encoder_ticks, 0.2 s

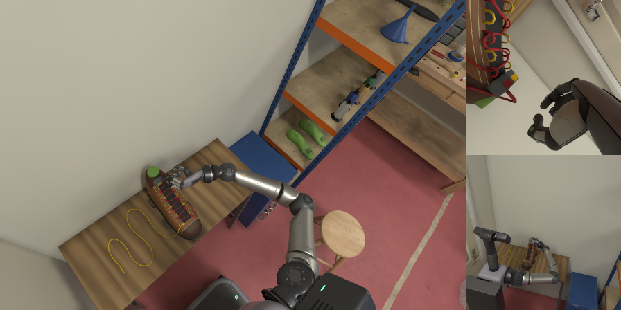R joints 55 63 127 101 151 27 17, 592 -115 261, 93 36 0, -36 93 0, 5, tips 14 27 90, 15 52 92, 6 36 62, -8 34 55. Torso joints 782. Base. Camera 251 88 1043, 27 -46 -84, -68 -71 17
2674,2766,3488,3199,3767,2350,2238,5,14,27,90,15,52,92,6,36,62,-8,34,55,782,0,0,2048

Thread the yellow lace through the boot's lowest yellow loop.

2793,2899,3351,3381,3656,2263,2484,5,14,27,90,14,52,92,5,36,62,-8,34,55,782,0,0,2048
